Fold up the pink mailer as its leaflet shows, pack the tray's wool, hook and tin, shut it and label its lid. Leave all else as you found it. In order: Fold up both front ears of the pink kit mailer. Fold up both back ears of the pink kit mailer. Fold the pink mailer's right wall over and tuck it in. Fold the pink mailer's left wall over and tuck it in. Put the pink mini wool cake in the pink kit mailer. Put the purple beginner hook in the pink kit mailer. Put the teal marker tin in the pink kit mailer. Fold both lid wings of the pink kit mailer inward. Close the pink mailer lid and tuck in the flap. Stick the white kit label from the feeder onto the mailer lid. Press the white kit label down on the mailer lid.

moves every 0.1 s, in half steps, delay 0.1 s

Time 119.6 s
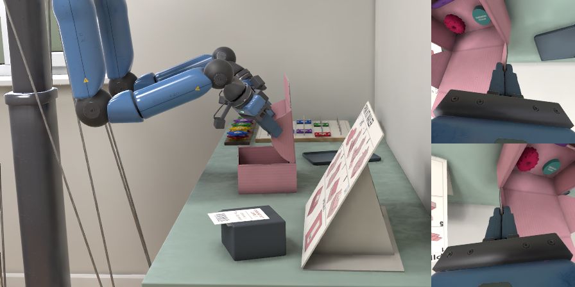C511 R539579707567570524464503593006e420554687 L540578770565571473541498591006e422554794

R484512524506552483500 L485510476493446484500
R485514522507550482500 L485510476492448483500
R488514520507542482500 L486510480490456481500
R493512515506532483500 L490510484492466483500
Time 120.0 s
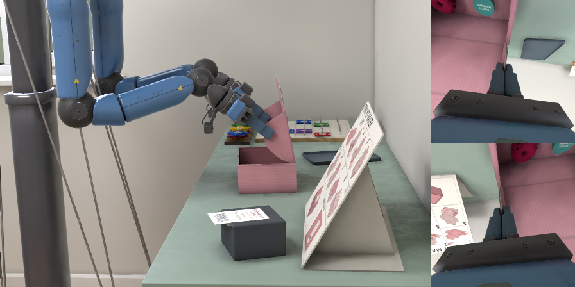C511 R535580711580560498502500600006e414554685 L536580766580561499502500600006e416554797

R491514511505518482500 L490512490495482480500
R487518504502506476500 L486516497498494475500
R482526498498500469500 L482522501501500469500
R482530498496498465500 L480528503501502466500
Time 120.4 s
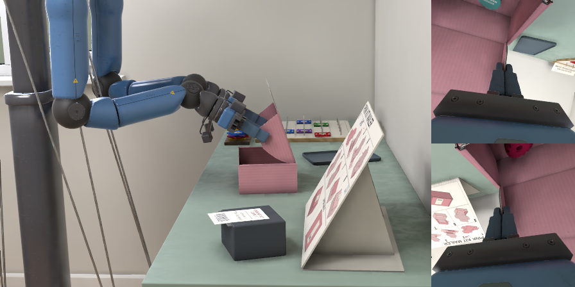C511 R533583713589545490513496599006e409554682 L534583764589545507490505599006e411553801

R483530500498496466500 L482528501501504466500
R486528500498494469500 L487526501502506468500
R489528500496494470500 L489526503503504469500
R490526498495496472500 L491526503503504472500
